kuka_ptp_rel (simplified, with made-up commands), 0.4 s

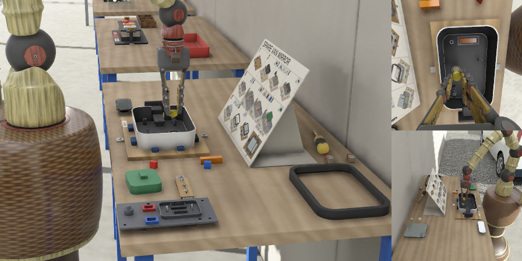R joints 8 -5 36 114 -1 35 -75, 431 -56 98, -1 -1 -100, -93 38 1, 22. Torso joints 229. Base. Camera -466 -1617 658, 50 80 -33, 85 -53 1

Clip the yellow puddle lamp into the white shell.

PTP_REL {A1 -0.11, A2 0.47, A3 0.47, A4 -0.04, A5 0.00, A6 -0.92, A7 0.11}
GRIP(12.0)
